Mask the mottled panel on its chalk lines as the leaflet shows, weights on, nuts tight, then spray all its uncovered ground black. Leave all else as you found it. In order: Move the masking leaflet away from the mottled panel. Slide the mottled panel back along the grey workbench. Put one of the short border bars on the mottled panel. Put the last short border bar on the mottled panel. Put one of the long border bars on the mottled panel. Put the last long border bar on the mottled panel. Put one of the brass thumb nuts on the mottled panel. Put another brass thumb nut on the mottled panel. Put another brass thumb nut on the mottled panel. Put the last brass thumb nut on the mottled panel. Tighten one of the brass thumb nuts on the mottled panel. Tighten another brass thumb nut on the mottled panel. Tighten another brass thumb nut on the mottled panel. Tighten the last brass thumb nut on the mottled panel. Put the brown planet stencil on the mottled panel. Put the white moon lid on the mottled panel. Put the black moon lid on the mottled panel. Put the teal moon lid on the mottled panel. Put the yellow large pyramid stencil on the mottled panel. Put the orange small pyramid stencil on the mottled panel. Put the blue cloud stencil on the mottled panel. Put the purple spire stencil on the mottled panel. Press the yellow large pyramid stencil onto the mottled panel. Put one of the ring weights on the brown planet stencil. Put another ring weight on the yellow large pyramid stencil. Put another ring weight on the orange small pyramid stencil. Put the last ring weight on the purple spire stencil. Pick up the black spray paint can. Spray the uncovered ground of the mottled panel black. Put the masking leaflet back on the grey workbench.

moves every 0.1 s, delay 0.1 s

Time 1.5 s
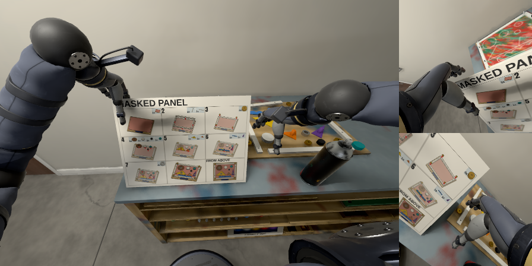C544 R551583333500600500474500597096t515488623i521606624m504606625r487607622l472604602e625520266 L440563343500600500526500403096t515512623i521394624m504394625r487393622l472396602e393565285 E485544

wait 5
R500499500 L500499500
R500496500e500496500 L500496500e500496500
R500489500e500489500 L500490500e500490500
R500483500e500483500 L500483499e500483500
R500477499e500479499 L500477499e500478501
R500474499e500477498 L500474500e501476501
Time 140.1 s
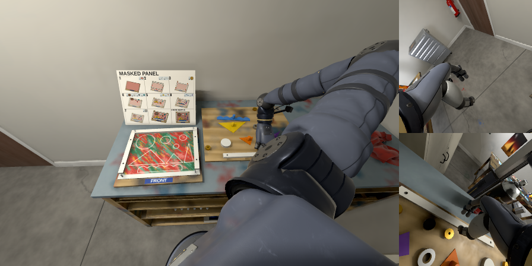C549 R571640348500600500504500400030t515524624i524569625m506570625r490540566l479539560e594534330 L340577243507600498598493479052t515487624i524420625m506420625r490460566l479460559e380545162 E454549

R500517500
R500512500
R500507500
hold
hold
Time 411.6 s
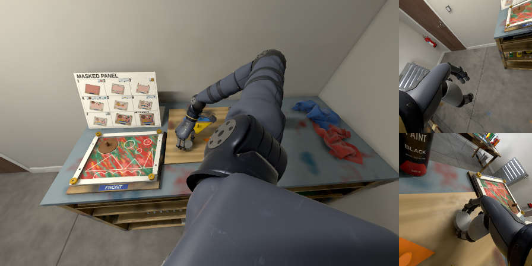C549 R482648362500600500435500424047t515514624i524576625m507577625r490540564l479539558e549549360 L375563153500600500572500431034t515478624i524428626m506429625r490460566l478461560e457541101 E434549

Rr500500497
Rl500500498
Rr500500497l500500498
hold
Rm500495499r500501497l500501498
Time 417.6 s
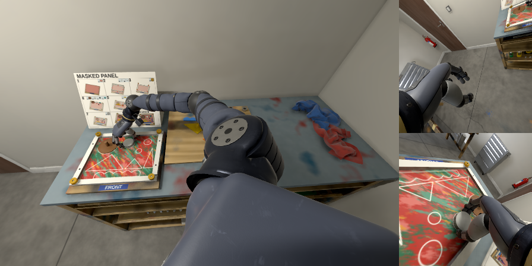C549 R406647363500600500417500444047t515514624i524576625m507576625r490542556l478542551e498582359 L375563153500600500572500431034t515478624i524428626m506429625r490460566l478461560e457541101 E434549

hold
hold
hold
hold
hold
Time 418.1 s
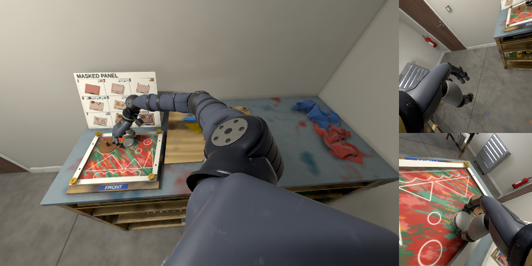C549 R405647363500600500417500444047t515514624i524576625m507576625r490542556l478542551e498582359 L375563153500600500572500431034t515478624i524428626m506429625r490460566l478461560e457541101 E434549

hold
hold
hold
hold
hold
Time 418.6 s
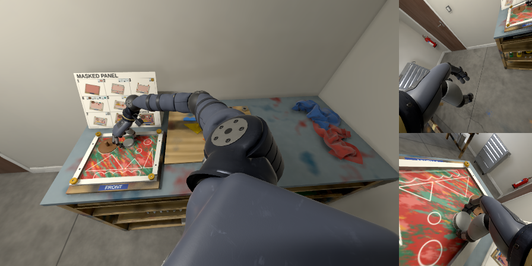C549 R406647363500600500417500444047t515514624i524576625m507576625r490542556l478542551e498582359 L375563153500600500572500431034t515478624i524428626m506429625r490460566l478461560e457541101 E434549

hold
hold
hold
hold
hold
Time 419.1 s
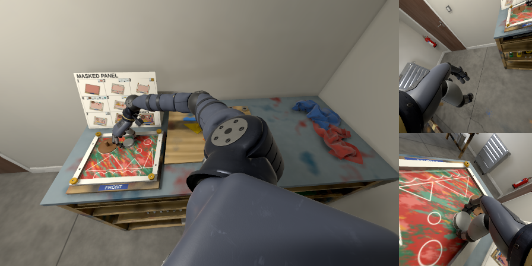C549 R406647363500600500417500444047t515514624i524576625m507576625r490542556l478542551e498582359 L375563153500600500572500431034t515478624i524428626m506429625r490460566l478461560e457541101 E434549

hold
hold
hold
hold
hold
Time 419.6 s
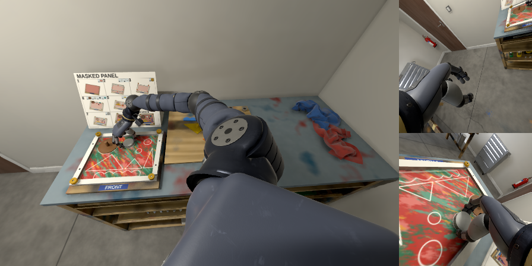C549 R406647363500600500417500444047t515514624i524576625m507576625r490542556l478542551e498582359 L375563153500600500572500431034t515478624i524428626m506429625r490460566l478461560e457541101 E434549

hold
hold
Rt500509499i500496500m500496499
Rt500503500i500498500m500498500
Rt500499500i500501500m500501500
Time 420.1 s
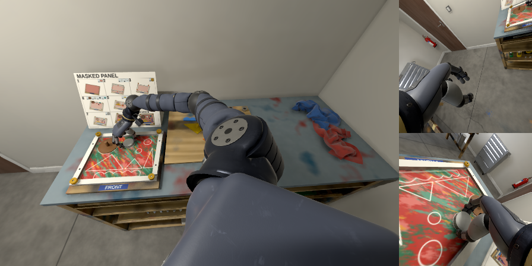C549 R406647363500600500417500444047t515514624i524576625m507576625r490542556l478542551e498582359 L375563153500600500572500431034t515478624i524428626m506429625r490460566l478461560e457541101 E434549

Rt500498500i500502500m500502500
Rt500497500i500503500m500503500
Rt500496500i500504500m500504500
Rt500495500i500508500m500507500r500498503l500500502
Rt500497500i500509500m500506500r500498506l501498505
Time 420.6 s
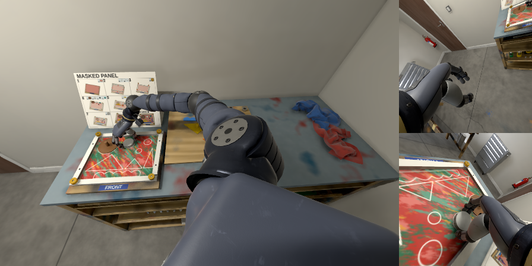C549 R406647363500600500417500444054t515510624i524578626m507580625r490542556l478542551e498582359 L375563153500600500572500431034t515478624i524428626m506429625r490460566l478461560e457541101 E434549

Ri500505500r500498506l501497505
Rr500500503l501498505
R500498500r500500502l500500503
R500488500r500500502l500500502
R502476500t500504500i500497500m500497500r500500504l501500502
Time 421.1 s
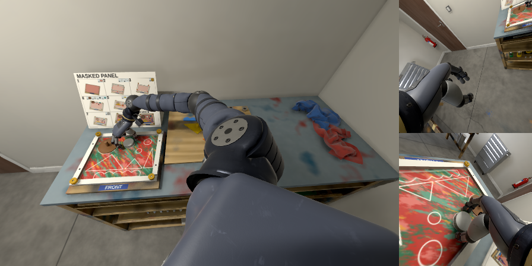C549 R406647363500600500417500444063t515507624i524586626m507585625r490540562l478539557e498582359 L375563153500600500572500431034t515478624i524428626m506429625r490460566l478461560e457541101 E434549

R510464500500498500500t500512500i500489500m500490500e513480510
R521458499500496500500t500502500i499500500m500499500e523479511
R539467499500494500500t500506500i499498500m500497500r500500499l500500499e537480511
R555482498499491499500i500495500m500496500r501500500l500499500
R564493498499489499500i500496500m500495500
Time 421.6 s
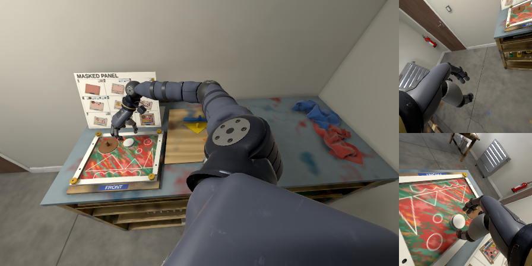C549 R415629363499600501420500440053t515514624i523582626m507581625r490540566l479539559e510573364 L375563153500600500572500431034t515478624i524428626m506429625r490460566l478461560e457541101 E434549

R565498497499488500500t500503500i500495500m500496500r500500501l500500501
R565500497499488500500t500504500r499500500
R565500497499489499500t500501500
R565500497499489499500t500502500i500497500m500498500
R565501497499488499500t500499500i500499500m499500500
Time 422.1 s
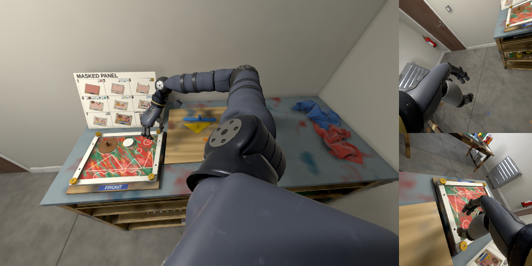C549 R450627361500600501434500425041t515519624i523575626m507575625r490540566l479539560e537560364 L375562153500600500572500431034t515478624i524428626m506429625r490460566l478461560e457541101 E434549

R566501497499488500500
R566501497499489500500m500501500
R565501497500489499500e526466483
R565501497500488499500
R565500498499488500500
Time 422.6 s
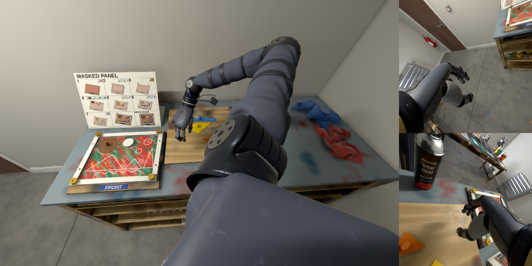C549 R485627360500600500452500412041t515519624i523574626m506575625r490540566l479539560e555539357 L375563153500600500572500431034t515478624i524428626m506429625r490460566l478461560e457541101 E434549

R565500498499489500500
R565501497500489499500
R564502497500489499500
R561508498500489499500
R555515498500490499500
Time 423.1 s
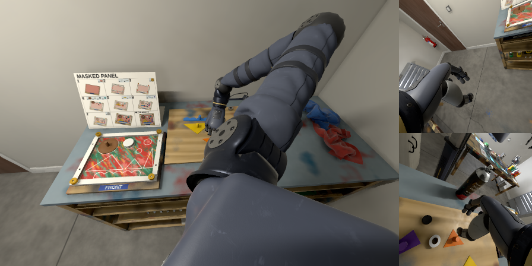C549 R521628358500600500472500404041t515518624i523574626m506575625r490540566l479539560e565525346 L375563153500600500572500431034t515478624i524428626m506429625r490460566l478461560e457541101 E434549

R538519499500493499500
R519520500
R506514501
R501505500
R500500500500499500500
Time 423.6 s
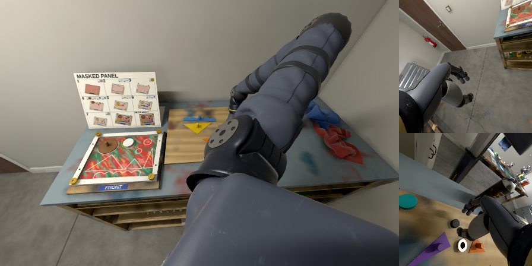C549 R538637358500600500482500402041t515518624i523574626m506575625r490540566l479539560e566526345 L375563153500600500572500431034t515478624i524428626m506429625r490460566l478461560e457541101 E434549

hold
R500500500500500500500
hold
hold
hold
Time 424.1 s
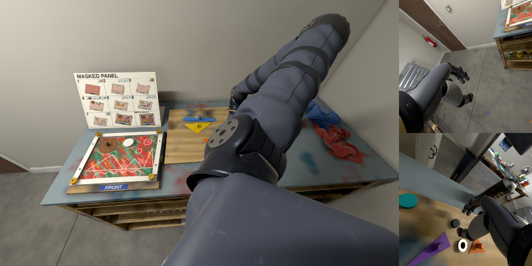C549 R538637358500600500482500402041t515518624i523574626m506575625r490540566l479539560e566526346 L375563153500600500572500431034t515478624i524428626m506429625r490460566l478461560e457541101 E434549

R500501500
R500509499
R500517499
R500521499
R500521500t500503500i500498500m500497500
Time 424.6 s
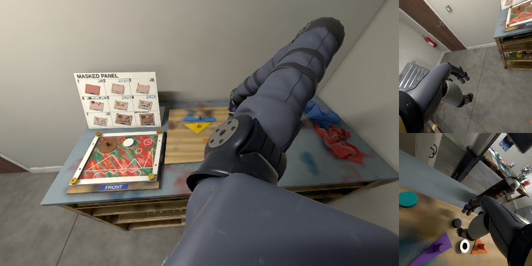C549 R538640358500600500482500402041t515518624i523574626m506575625r490540566l479539560e565529347 L375563153500600500572500431034t515478624i524428626m506429625r490460566l478461560e457541101 E434549

R501517500t500505499i500497499m500498499l500500499
R501512499t500502500i500498500m500498500l501500500
R500506499
R500502500
hold
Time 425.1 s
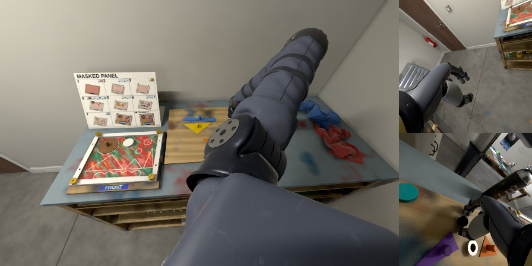C549 R538649357500600500482500402036t515521624i523572626m506573625r490540566l479539560e563534351 L375563153500600500572500431034t515478624i524428626m506429625r490460566l478461560e457541101 E434549

Rt500504500i500495500m500496500
Rt500505500i500494500m500495500
Ri500494500m500495500
Rt500504500i500494500m500495500
Rt500504500i500494500m500495500
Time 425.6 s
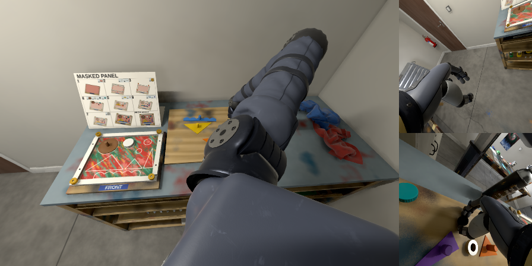C549 R538649357500600500482500402027t515525624i523567626m506568625r490540566l479539560e563534351 L375563153500600500572500431034t515478624i524428626m506429625r490460566l478461560e457541101 E434549

Rt500502500i500498499m500495500
Ri500497499m500499500
Rt500506499i500496499m500499499l500500499
Rt501511497i499494498m500497498r500500497l500500497
Rt501512497i499493498m500496498
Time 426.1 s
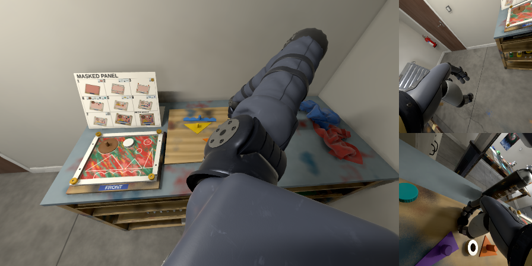C549 R538649357500600500482500402024t515525625i524563626m506565625r490540566l479539560e563534351 L375563153500600500572500431034t515478624i524428626m506429625r490460566l478461560e457541101 E434549

Rt501512497r500500497l501500497
Rm500496499r500500497l501501497
hold
Rt502511498r500500497l500500498
Ri499493498m499495498r500501497l500500498
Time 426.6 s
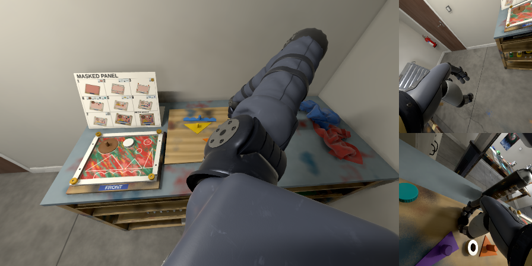C549 R538649357500600500482500402022t514527624i524563626m507565625r490540561l479540555e563534351 L375563153500600500572500431034t515478624i524428626m506429625r490460566l478461560e457541101 E434549

hold
Rt502511497r500501498l500501498
hold
Rr500501498
hold
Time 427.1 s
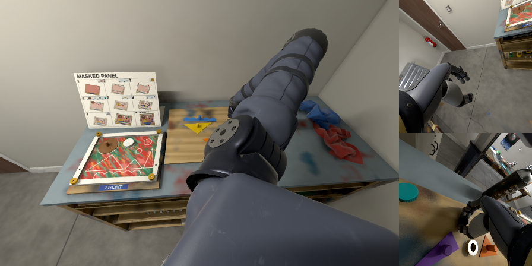C549 R538649357500600500482500402021t515527624i524563626m506564625r490541558l478541552e563534351 L375563153500600500572500431034t515478624i524428626m506429625r490460566l478461560e457541101 E434549

Rr500501499l500501499
hold
hold
Rr500501499
hold
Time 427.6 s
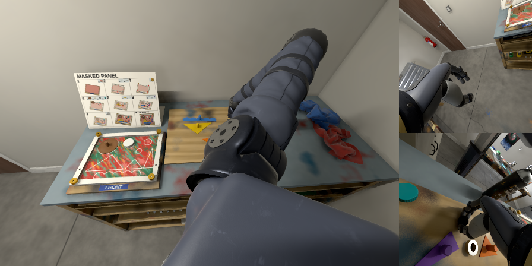C549 R538649357500600500482500402021t515527624i524563626m506564625r490542556l478542551e563534351 L375563153500600500572500431034t515478624i524428626m506429625r490460566l478461560e457541101 E434549

hold
hold
hold
hold
hold
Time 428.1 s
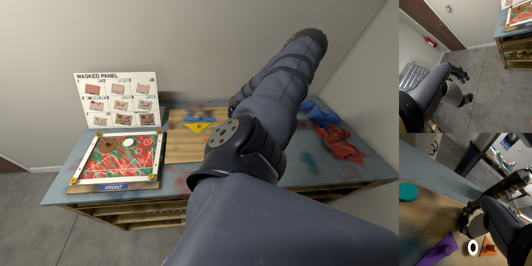C549 R538649357500600500482500402021t515527624i524563626m506564625r490543556l478542551e563534351 L375563153500600500572500431034t515478624i524428626m506429625r490460566l478461560e457541101 E434549

hold
hold
hold
hold
hold
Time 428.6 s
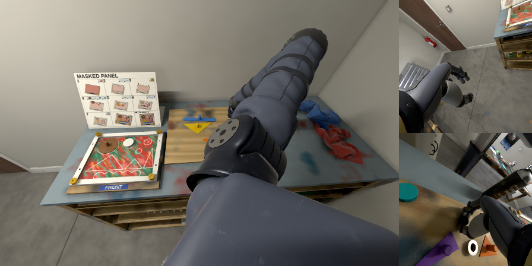C549 R538649357500600500482500402021t515527624i524563626m506564625r490543556l478542551e563534351 L375563153500600500572500431034t515478624i524428626m506429625r490460566l478461560e457541101 E434549

hold
R500498500
R500488500
R500476500
R496462500
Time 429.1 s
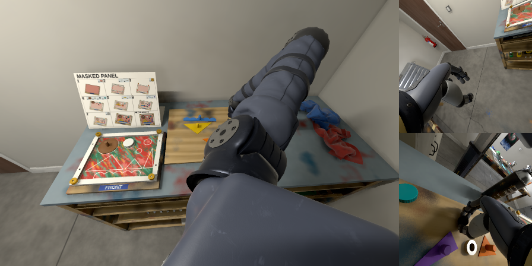C549 R538647357500600500482500402021t515527624i524563626m506564625r490543556l478542551e564532350 L375563153500600500572500431034t515478624i524428626m506429625r490460566l478461560e457541101 E434549

R488455499500501500500e507474484
R470463498499502500500
R452476498499503500500
R441489499500504500500
R438497498500505500500
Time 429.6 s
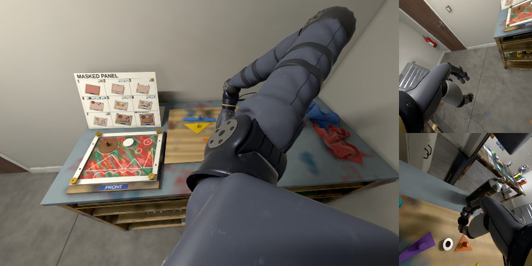C549 R526628357500600500480500402021t515527624i524563626m506564625r490543556l478542551e566524345 L375563153500600500572500431034t515478624i524428626m506429625r490460566l478461560e457541101 E434549

R438500498499505500500
R439500497500504501500t503511497i498492498m501496499
R439500497500504501500
R438500497500504501500
R438500498500505501500
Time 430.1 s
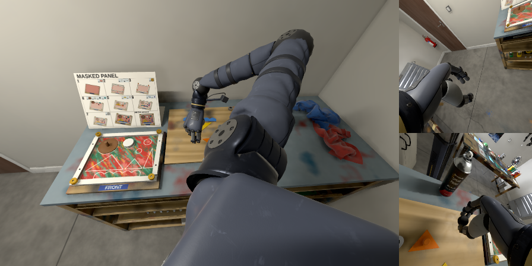C549 R492627355501600500472500404022t516527624i524563626m507564625r490543556l478542551e556537356 L375563153500600500572500431034t515478624i524428626m506429625r490460566l478461560e457541101 E434549

R438500498500505501500
R438500498500504500500
R438500497501504500500
R439500497501505501500
R439500497501505501500
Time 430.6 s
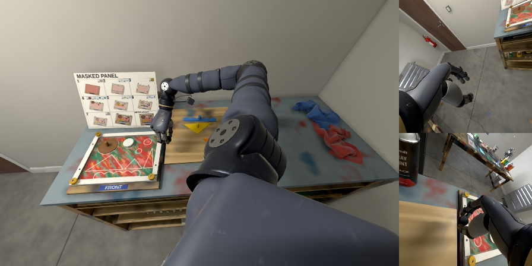C549 R458627354501600499464500407022t516527624i524563626m507564625r490543556l478542551e537560364 L375563153500600500572500431034t515478624i524428626m506429625r490460566l478461560e457541101 E434549

R439502498500504501500
R441507498500504500500e446522498
R451519498501503500500e454519494
R463529499501502501500t500511498e464518492
R481531499
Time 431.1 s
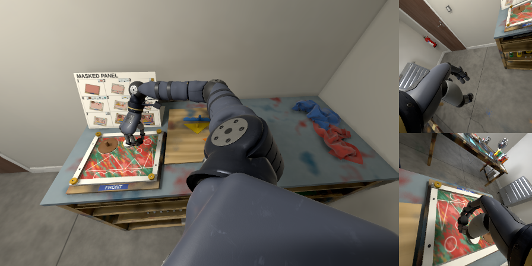C549 R426631352501600499457500410022t516527624i524563626m507564625r490543556l478542551e510575363 L375563153500600500572500431034t515478624i524428626m506429625r490460566l478461560e457541101 E434549

R495525500
R502514501
R502505501
hold
hold
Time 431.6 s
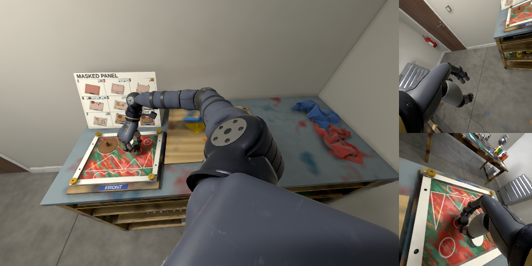C549 R421641352500600499456499410022t515526625i524563626m507564625r490543556l478542551e504580361 L375563153500600500572500431034t515478624i524428626m506429625r490460566l478461560e457541101 E434549

hold
Rt503512497i499493498
hold
hold
R500505500
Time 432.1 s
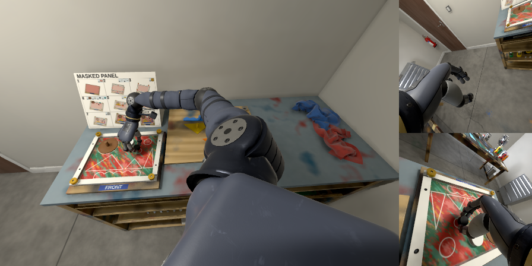C549 R421641352500600500456500410022t516527625i524563626m507564625r490543556l478542551e504580361 L375563153500600500572500431034t515478624i524428626m506429625r490460566l478461560e457541101 E434549

R500511501
R500512501
R500510501501501500500
R500507500
hold
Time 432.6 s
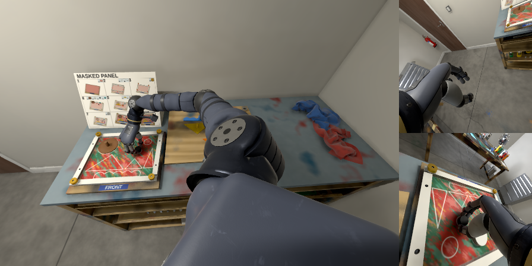C549 R421646352500600500456500410022t516527625i524563626m507564625r490543556l478542551e504582360 L375563153500600500572500431034t515478624i524428626m506429625r490460566l478461560e457541101 E434549

hold
hold
hold
hold
hold
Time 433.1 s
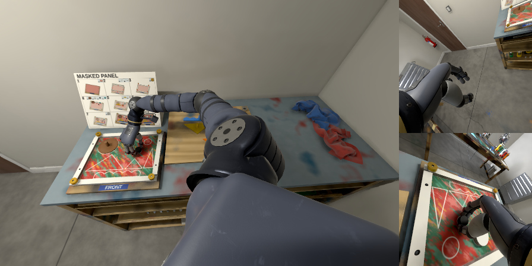C549 R421647352500600500455500410022t516527625i524563626m507564625r490543556l478542551e504582360 L375563153500600500572500431034t515478624i524428626m506429625r490460566l478461560e457541101 E434549

hold
hold
hold
hold
Rt501512497
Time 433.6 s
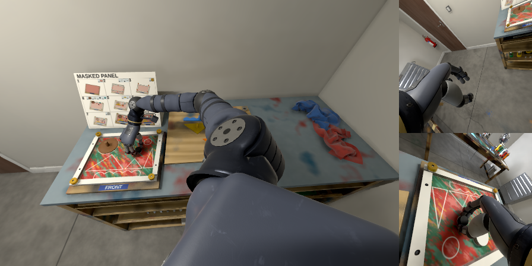C549 R421647352500600500455500410022t516527625i524563626m507564625r490543556l478542551e504582360 L375563153500600500572500431034t515478624i524428626m506429625r490460566l478461560e457541101 E434549

hold
hold
hold
hold
hold
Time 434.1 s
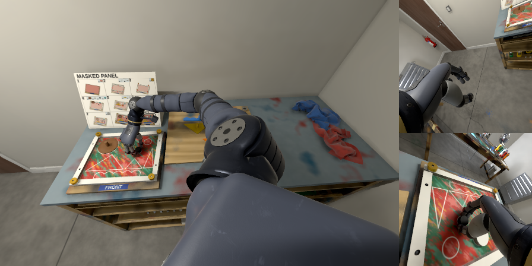C549 R421647352500600500455500410021t516527624i524563626m507564625r490543556l478542551e504582360 L375563153500600500572500431034t515478624i524428626m506429625r490460566l478461560e457541101 E434549

hold
hold
hold
hold
hold
